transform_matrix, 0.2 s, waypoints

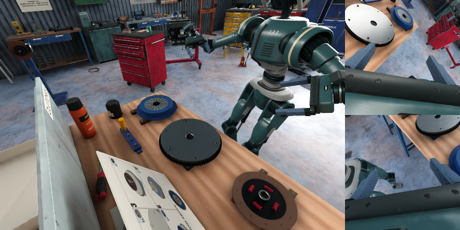R 429 -137 298, -11 82 -56, 99 7 -10, 110. L 345 441 299, 57 -70 -43, -58 -72 39, 110. Base. Camera 789 817 593, -13 -79 -60, -98 21 -5
right matrix: 0.042 0.993 -0.112 0.429 0.566 0.068 0.822 -0.137 0.823 -0.098 -0.559 0.298; gripper: 0.110
left matrix: 0.578 -0.580 0.575 0.345 -0.025 -0.716 -0.697 0.441 0.816 0.389 -0.428 0.299; gripper: 0.110
base: 0.000 0.000 0.000

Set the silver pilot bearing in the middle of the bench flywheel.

stay
